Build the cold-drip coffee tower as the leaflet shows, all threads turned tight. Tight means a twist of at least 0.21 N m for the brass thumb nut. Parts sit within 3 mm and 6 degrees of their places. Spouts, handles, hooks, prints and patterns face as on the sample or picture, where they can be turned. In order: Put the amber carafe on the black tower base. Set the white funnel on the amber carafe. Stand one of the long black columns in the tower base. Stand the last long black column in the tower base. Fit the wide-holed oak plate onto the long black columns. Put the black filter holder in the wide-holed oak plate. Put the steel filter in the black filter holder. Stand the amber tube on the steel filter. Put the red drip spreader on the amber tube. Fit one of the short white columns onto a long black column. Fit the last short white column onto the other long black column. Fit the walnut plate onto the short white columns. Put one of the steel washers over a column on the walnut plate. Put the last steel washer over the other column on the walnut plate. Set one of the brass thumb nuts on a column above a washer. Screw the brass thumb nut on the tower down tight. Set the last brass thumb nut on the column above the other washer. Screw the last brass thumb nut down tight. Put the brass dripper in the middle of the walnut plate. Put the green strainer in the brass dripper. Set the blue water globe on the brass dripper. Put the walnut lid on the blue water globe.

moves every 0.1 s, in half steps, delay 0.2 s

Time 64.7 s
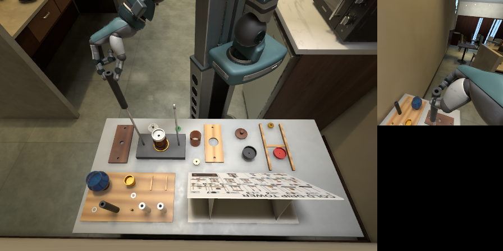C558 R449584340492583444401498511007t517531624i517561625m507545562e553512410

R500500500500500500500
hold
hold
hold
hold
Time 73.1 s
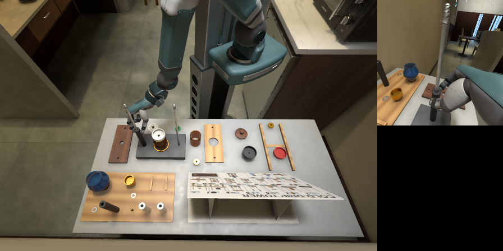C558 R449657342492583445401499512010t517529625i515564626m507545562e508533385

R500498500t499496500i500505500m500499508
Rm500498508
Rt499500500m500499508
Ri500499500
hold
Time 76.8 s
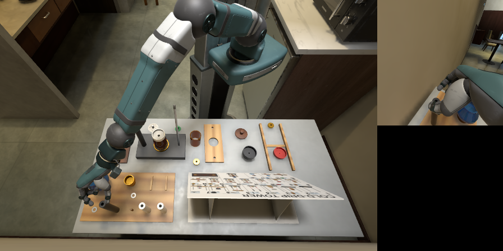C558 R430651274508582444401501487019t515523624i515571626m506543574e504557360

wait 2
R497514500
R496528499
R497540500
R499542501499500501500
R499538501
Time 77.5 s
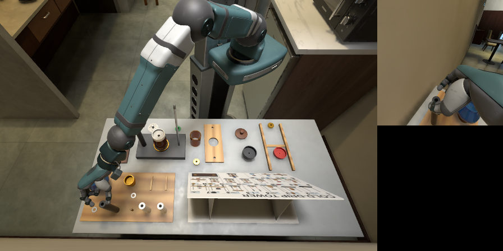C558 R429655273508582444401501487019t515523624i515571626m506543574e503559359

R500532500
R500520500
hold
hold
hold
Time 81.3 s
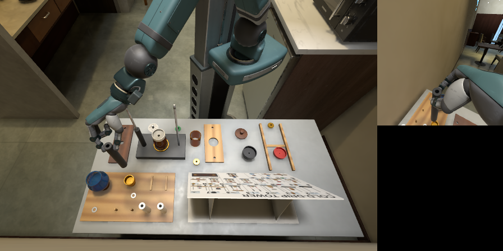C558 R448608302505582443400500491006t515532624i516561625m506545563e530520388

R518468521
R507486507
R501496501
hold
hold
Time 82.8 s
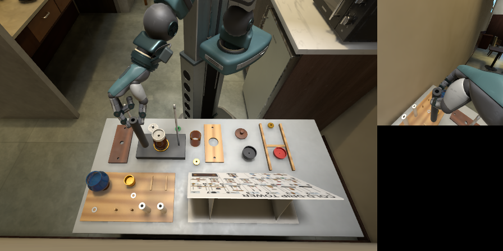C558 R467596312516582445404500473006t516531624i516561625m506545563e533515414

R500500500 B439495578
B442496574
B446496568
B451497561
Rt505526490 B458497552
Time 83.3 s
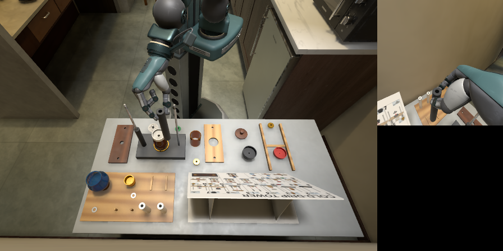C558 R484596319531582453417500445006t516531624i516561625m506545563e515515438

B468498540
R501500499 B478499528
R501500499 B488499514
R499500499
hold
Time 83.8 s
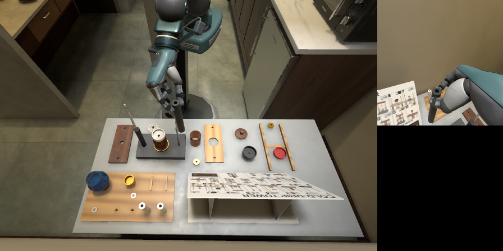C558 R491596325538582458426500433006t518531624i516561625m506545563e506515445

hold
Rt501526490
hold
hold
R498482510500500500500 B500500500
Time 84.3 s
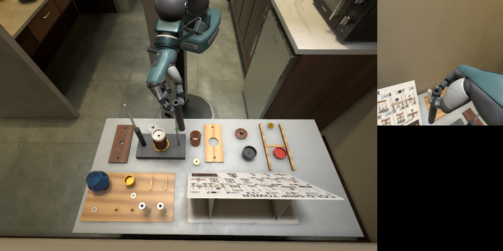C558 R491596325538582458426500432006t519531624i516561625m506545563e505515446

R496462521499502501500
R494438537497502500500
R492426547497504500500
R490420552499504499500t500526490
R490424552500504500500
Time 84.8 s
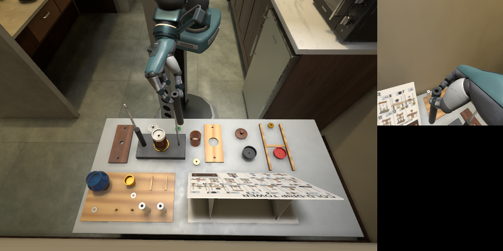C558 R491589329538582457426499433006t518531624i516561625m506545563e506513452

R492438544503504500500
R494458531
R497478514503502500500
hold
hold
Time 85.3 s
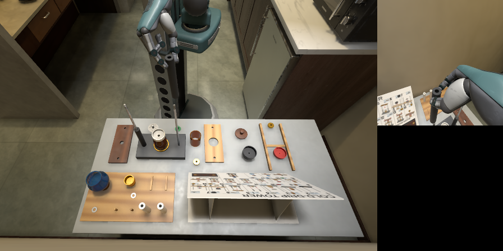C558 R488572341536582456423499436006t517531624i516561625m506545563e509511468

hold
R500500500500500500500
hold
hold
hold
hold
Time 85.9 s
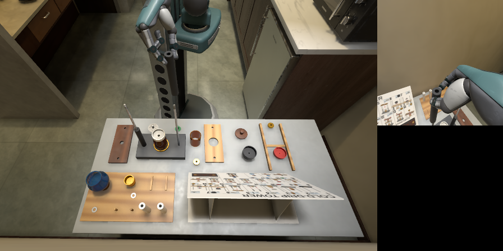C558 R488571341536582456423500436006t517531624i516561625m506545563e509511469

R500516500499498501500
R501532499499498504500
R501542499499496504500
R501540499497496506500
R500534500
R500526500
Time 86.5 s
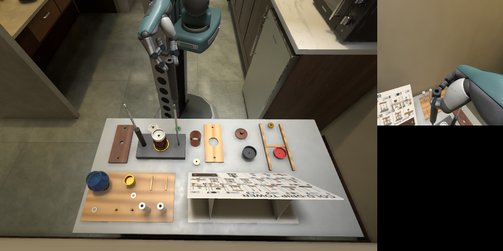C558 R488577341535583456424498435006t517531624i516561625m506545563e509511468

R500514500
R500506500
hold
hold
R500502500
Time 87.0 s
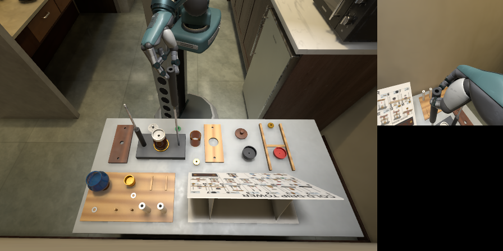C558 R488582341535583456425496434006t517531624i516561625m506545563e508512466

R499506501
R499508501
R500510500
R500510500
R500514500
R500500500
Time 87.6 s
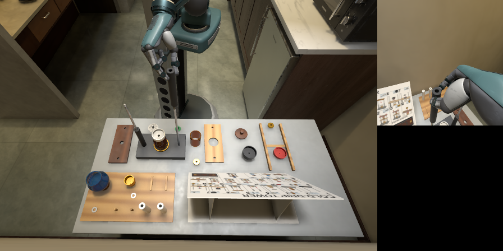C558 R488584341534583455425496434006t517531624i516561625m506545563e508512466

Rt499526490
R500500497
hold
hold
hold
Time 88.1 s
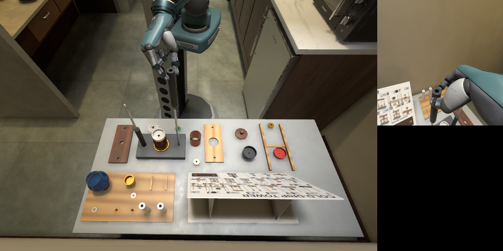C558 R488584341534583455425496434006t517531624i516561625m506545563e508512466

R500496500
R500490500
hold
Rt504526490
hold
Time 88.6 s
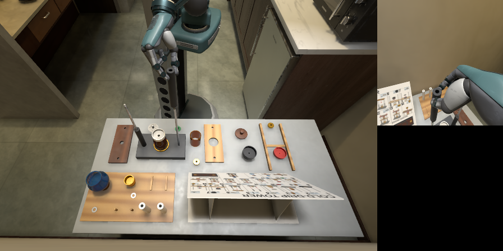C558 R488583341535583456425496434006t514531624i516561625m506545563e508512466

hold
R501500501
R504500501
R507498504499498501500
R507498504
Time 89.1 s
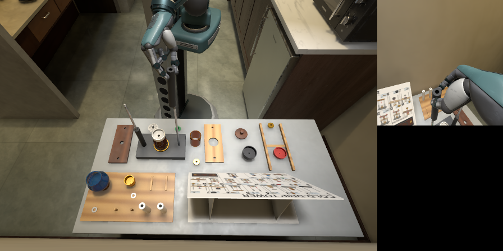C558 R488583341535583456425496434006t514531624i516561625m506545563e508512466

R507500504
R507502501
R506504503500500500500
R503506503
R501508501500500500500t505526490
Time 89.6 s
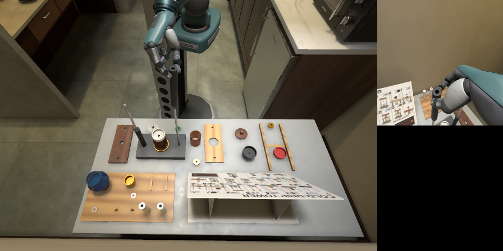C558 R490583342535582455426495433006t514531624i516561625m506545563e509512467

R501508499
R500512500
R500500500
hold
hold
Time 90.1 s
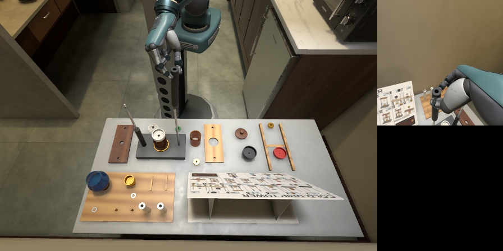C558 R490584342535582455426495433007t517531624i516561625m506545563e509511467

hold
R500500500
hold
R500490500
R500466500
R497436500
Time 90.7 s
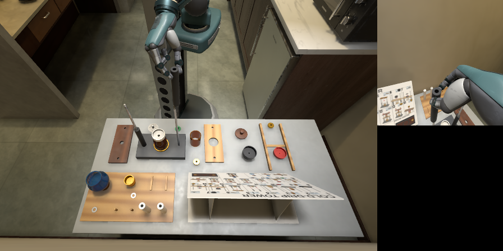C558 R490584342535582456426495433007t517531624i516561625m506545563e509512467

R491408503500502500500
R483400505500504500500
R470406510500508500500
R459430515500510500500
R449460519500512500500
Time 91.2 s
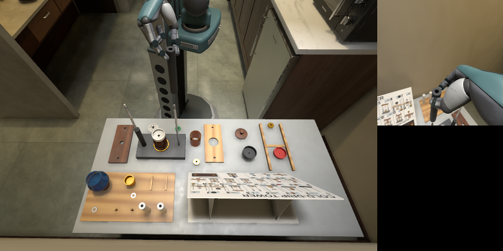C558 R489566342534582455425495434007t517531624i516561625m506545563e510512472

R447492518500512500500
R453522515500510500500
R472542508500506500500
R494554503
R521554493500494500500
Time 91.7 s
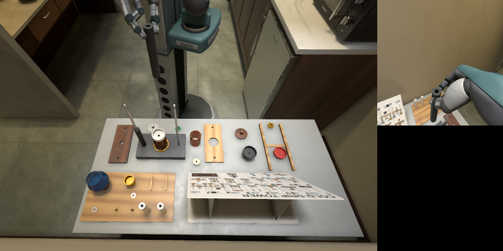C558 R477559346530582452419495442007t517531624i516561625m506545563e511512474

R550546482501488501500
R564532477503484500500
R562516478500486500500
R548506484500490500500
R526502492
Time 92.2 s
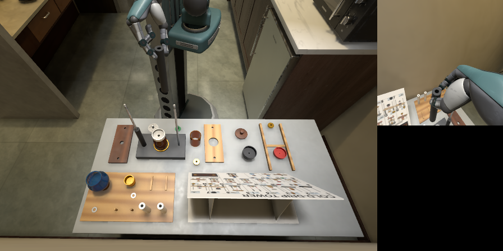C558 R484571344533583455423496437007t517531624i516561625m506545563e510512472

R509500497500498500500
hold
R503498500
hold
hold
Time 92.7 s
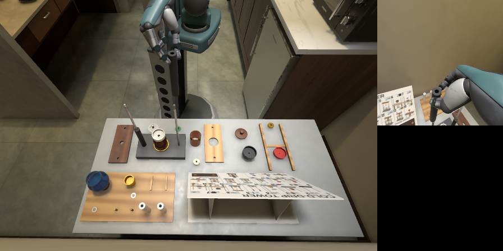C558 R490572342535583456426496433007t517531624i516561625m506545563e510512471

hold
hold
hold
R496516499501502499500
R490532496
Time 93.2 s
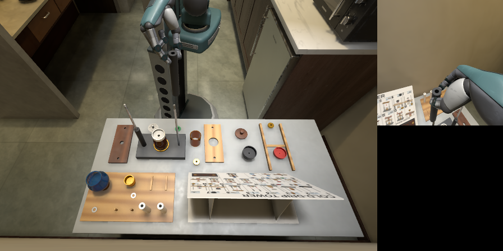C558 R490571342535583456426496433007t517531624i516561625m506545563e510512471

R489542494501502499500
R489542494501502499500
R492536497501502499500
R496526499
R499514499
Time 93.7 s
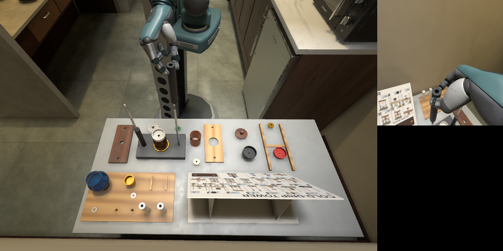C558 R488580341535583456425497434007t517531624i516561625m506545563e509512467

R500504500
hold
hold
R500500500
R500504500
R500508500t501526490
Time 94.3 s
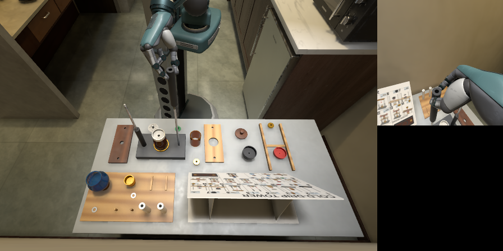C558 R488583341535583457425498434007t517531624i516561625m506545563e508512465

R500510500
R500510500
R500510500
R499510501
hold
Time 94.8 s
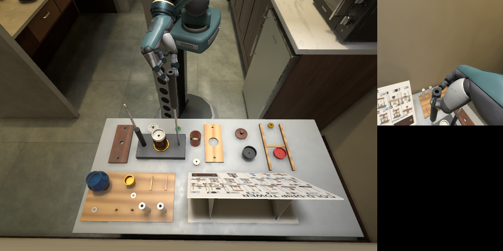C558 R488585340535583457425498434007t516531624i516561625m506545563e508512465

hold
hold
R500522500t502522492i503477490m500501500
R500548500t502519494i503480492
R500568500t501516495i501483493
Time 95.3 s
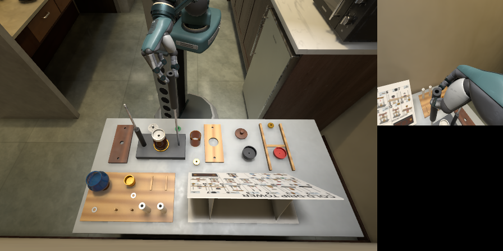C558 R488586341535583456424497435007t516531624i516561625m506545563e508512464

R500584500t500514496i499484494
R500596500t500514496i500486495
R500590497t501513496i502487496
R500582503i502488496
R500582503t501512497
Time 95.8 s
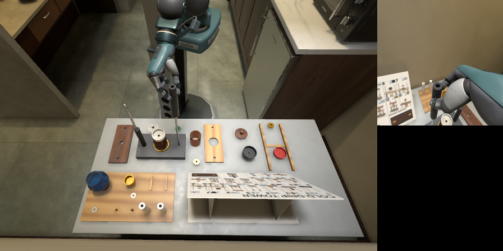C558 R488605340535583457425498434008t516530624i516561625m506545563e506513456

R499584501
R499584501
R499584501i502488496
R500584503
R500584503
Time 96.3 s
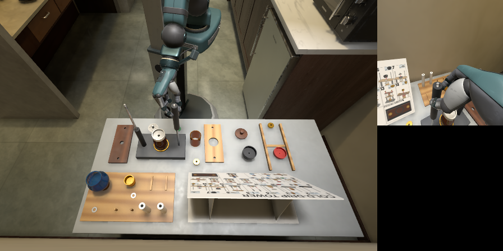C558 R488629340535583457425498434008t516530624i516561625m506545563e502518437

R500584500
R500584500
R499578501
R500560503
R500540503
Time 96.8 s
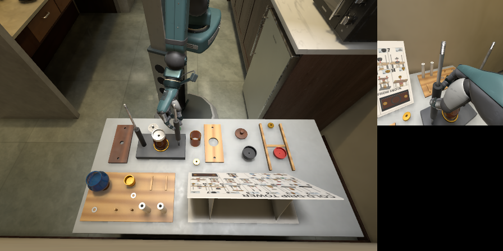C558 R488649340535583457425498434008t516531624i516562625m506545563e498526422

R499526501
R499518501
hold
hold
Rt500510497
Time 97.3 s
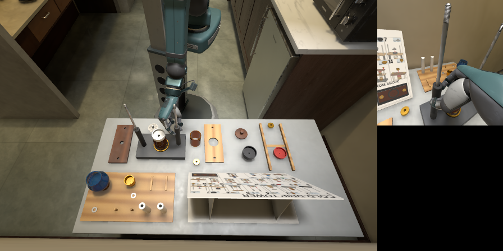C558 R488658341535583457425498434008t516531624i516562625m506545563e496533413

hold
Rt500508498i501491497
Rt500503499i500497499
Rt500499500i500501500
Rt500497500i500503500
Rt500495500i500505500
R500500500t499493500i500508500m500498504
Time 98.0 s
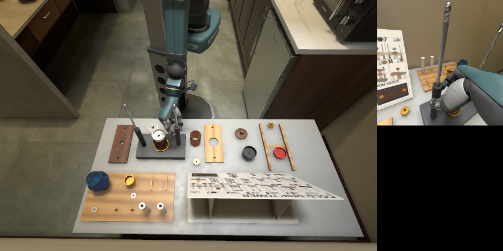C558 R488657341535583457425498434011t516529624i515564625m506545563e496533413

Rt499495500i500506500m500499504
Rm500498507
Rm500499507
Rm500500506
Rm500500502
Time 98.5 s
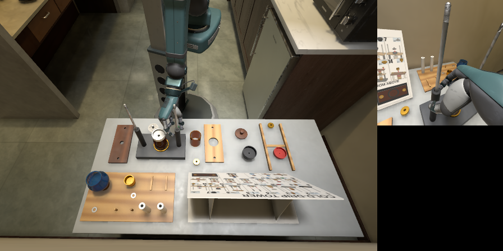C558 R488658341535583457425498434019t516523624i515571625m506543568e496533413

Rm500500502
Rm500500502
R500498503t500494500i500506500
R490486513500504500500t500482500i500518500
R483472525500506500500t500473500i500526500
R484468535501504501500
R492472541504500504500
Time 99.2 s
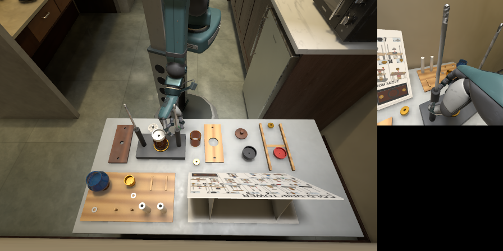C558 R487656342535583456424498435028t515517625i515577626m506543574e496532414

R511478551508492509500
R530486563511484511500
R550500560513476513500
R565518546514470514500
R572532530511466514500
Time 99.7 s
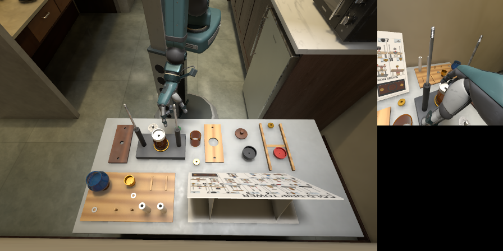C558 R488650354532587462427497432061t515495624i515598625m506543574e498524425

R576542521510466513500
R576546512510466513500
R575548505510464513500
R571550498508464514500
R567550496508466514500
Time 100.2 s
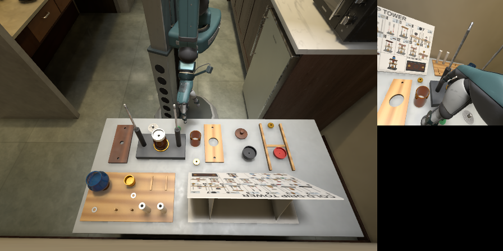C558 R505659363528594479449496414061t515495624i515598625m506543574e504526421

R561552494508466514500
R557552492507466516500
R554558492506466514500
R551560492506470514500
R544554493504476510500
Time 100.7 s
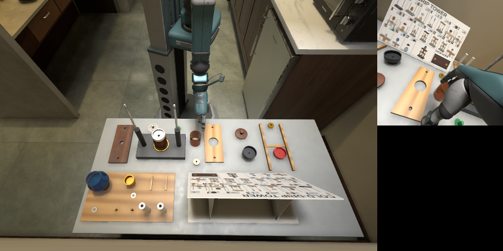C558 R520672363519598494479498402061t515495624i515598625m506543574e512535410

R534544495501484504500
R521526499
R508508500500498500500
hold
hold
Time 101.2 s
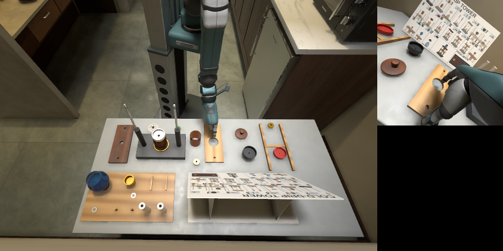C558 R530685361512599500498500400061t515495624i515598625m506543574e518545401

R500500500
hold
hold
R499518499
R496536499500498503500
R497544500
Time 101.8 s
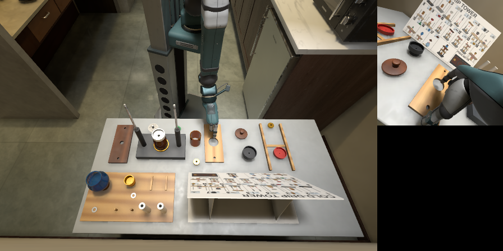C558 R530685361512599500498500400061t515495624i515598625m506543574e519545401

R499538499
R500524500
hold
hold
Ri500501500
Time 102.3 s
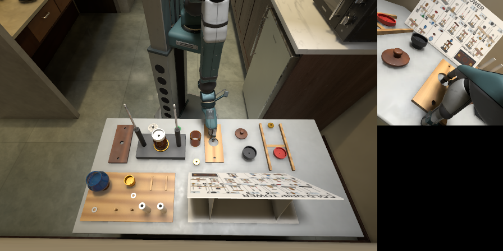C558 R529693361511599500499500400061t515494624i515598625m506543574e519553396

Rt500505500i500495500
hold
Rt500505500
Rt500506500i500495500
Rt500506500i500494500
Rt500506500
Rt500506500i500494500
Rt500506501
Rt500516500i500484500m500500498
Rt501527499i501475499m500500497
Rt501530498i502472498m500500497
Rt501531497i502471497m500500497
Rm500500497
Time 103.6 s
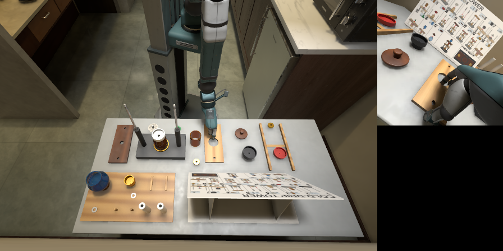C558 R529693361511599500499500400048t515503624i515588625m506543572e519553396

Rm500500497
Rm500500497
R500500500
R500486500m500500497
R500464500
R501438501t502529497m500500497
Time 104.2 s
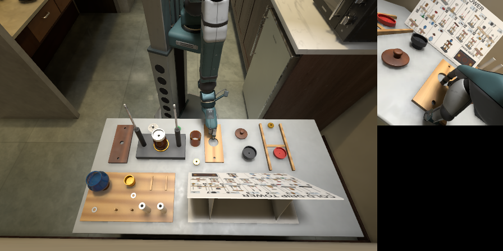C558 R529693361511599500499500400047t515504624i515588625m506543567e519553396

R503418503
R503410500
R500412500m500501499
R497430500
R499450499
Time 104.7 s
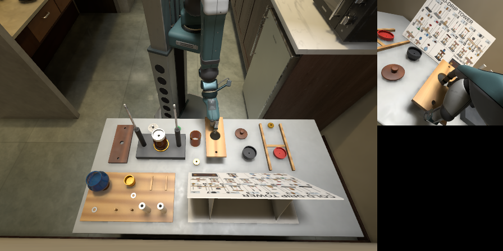C558 R529675361511599500499500400047t515503624i515588625m506543564e518539407

R499476499
hold
hold
R501498499
B499500501
B494500507
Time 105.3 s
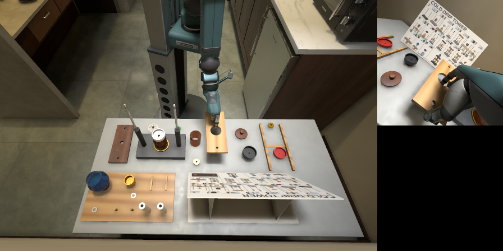C558 R529666361511599500499500400048t515503624i515588625m506544563e516530416

B483500520
R499500501 B470499536
B458498550
R499498501 B449497561
R501498501 B442496568
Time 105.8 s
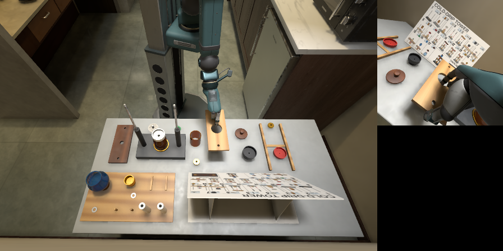C558 R529666365511599501504500400048t515503624i515588625m506544563e513530420

B437496573
B435496575
B437496574
B441496571
B447497563
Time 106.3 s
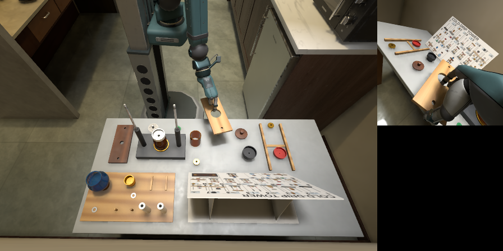C558 R526666385511599503529500404048t515503624i515588625m506544563e497530434

Rt501529498i503471497m500501499 B455497552
B466498540
R501502499 B478499525
B490499509
R501500499 B494499503
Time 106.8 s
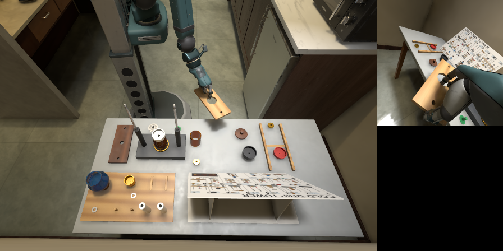C558 R520666401510599506549500413048t515503624i516588625m506545563e481530443

B489499505
B478499509
R496498499 B468499512
B459499513
B452499516
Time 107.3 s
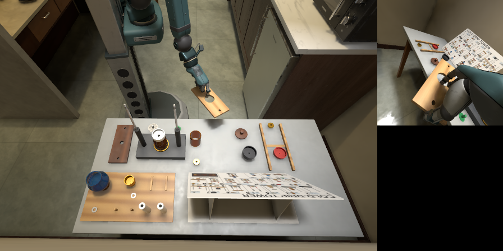C558 R516666403509599506551500414048t515503624i516588625m506545562e476530443

B445499519
B440498522
B434498524
B431498525
B428498525
